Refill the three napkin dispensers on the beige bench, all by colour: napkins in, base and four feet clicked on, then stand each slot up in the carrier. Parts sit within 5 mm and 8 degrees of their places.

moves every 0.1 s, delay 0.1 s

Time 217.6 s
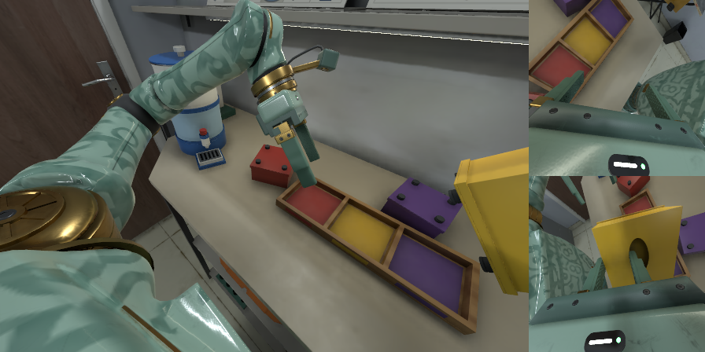C543 R566541275444574538574522564042e612506182 L518556314544580460472470409110e432546343 E542543

R498523517492495484500 L470526533515500516500
R497522516492495483500 L469526533514501515500
R497522516491495483500e479479539 L469526534514500515500
R497521517492495483500e476481539 L469525534514500516500
R498521517492495484500 L469524533514500516500
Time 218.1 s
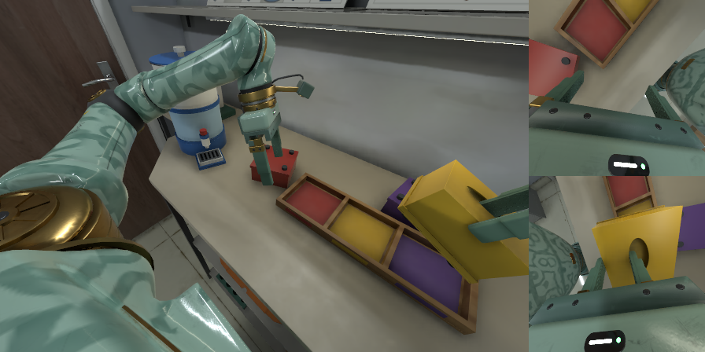C543 R565554284466592520572512568042e604496202 L503570331520596482478486403110e425544341 E542543

R499521516492495484500 L471523531514500514500
R499521517492495483500 L475519528512500512500
R498520517492495483500 L484511516507500508500
R498518516492495485500
R499511510495497490500 L499500500501500501500
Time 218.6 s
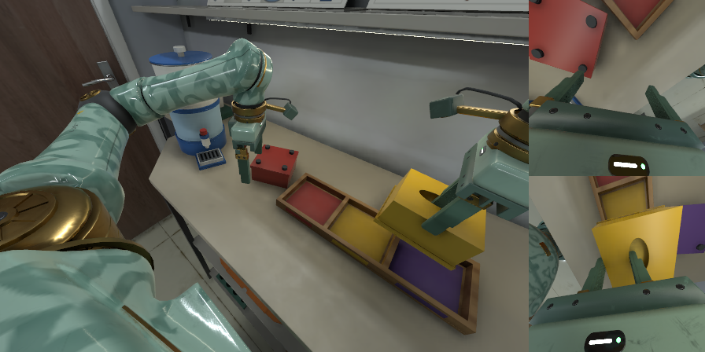C543 R565565293494600503568502574042e590491223 L491578344500600499479499402110e422543340 E542543

R499504503
hold
hold
hold
hold
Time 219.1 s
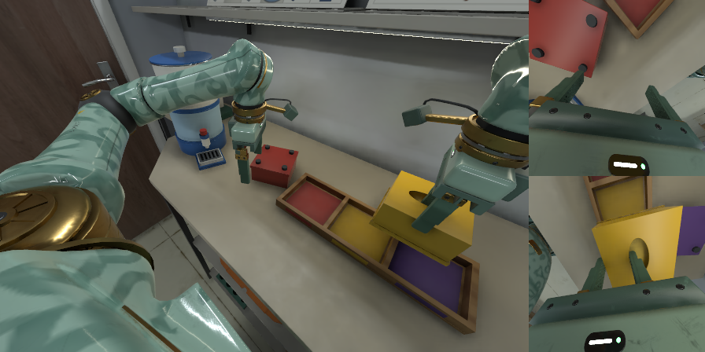C543 R564567295500600500566500575042e585491229 L491578344500600500479500402110e422543340 E542543

R486514509501500496500
R472528519501500493500
R466533523501500492500
R471529521502500493500
R483523512
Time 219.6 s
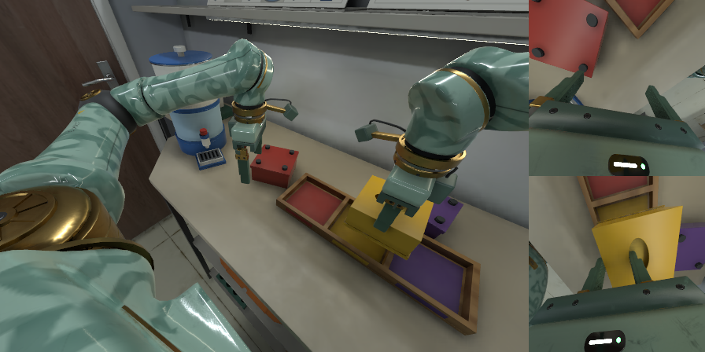C543 R554578302509600500566494575042e577494238 L491579344500600499479499402110e422543339 E542543

R493517504e491506510
R499509500e498502503
hold
hold
hold
